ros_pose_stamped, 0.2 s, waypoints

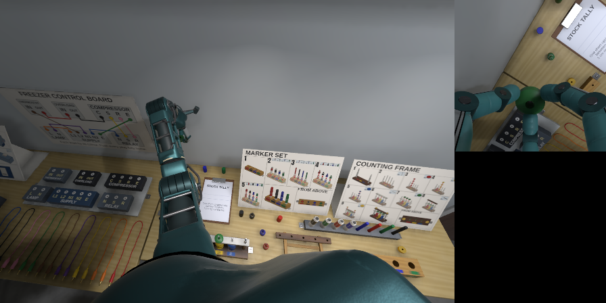R 665 -202 1085, 7 -6 -100, -78 62 -9, 28, tips 0 -22 152, 19 11 152, -20 12 152. Base. Head -35 52. Camera 91 -43 1706, 51 -35 -79, -57 -82 0
pose: {position: {x: 0.6650, y: -0.2017, z: 1.0848}, orientation: {x: -0.433, y: 0.900, z: -0.040, w: 0.017}}
gripper: {position: 0.0283}
thumb: {thumb_x: 0.0000, thumb_y: -0.0222, thumb_z: 0.1522}
index: {index_x: 0.0189, index_y: 0.0109, index_z: 0.1524}
middle: {middle_x: -0.0202, middle_y: 0.0117, middle_z: 0.1520}
base: {forward: 0.0000, left: 0.0000, turn_left: 0.000}
head: {pan: -0.610, tilt: 0.907}

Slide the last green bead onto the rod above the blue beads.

pose: {position: {x: 0.6609, y: -0.1989, z: 1.1307}, orientation: {x: -0.429, y: 0.902, z: -0.036, w: 0.015}}
gripper: {position: 0.0133}
thumb: {thumb_x: 0.0000, thumb_y: -0.0122, thumb_z: 0.1482}
index: {index_x: 0.0069, index_y: 0.0049, index_z: 0.1474}
middle: {middle_x: -0.0093, middle_y: 0.0037, middle_z: 0.1470}
head: {pan: -0.608, tilt: 0.907}
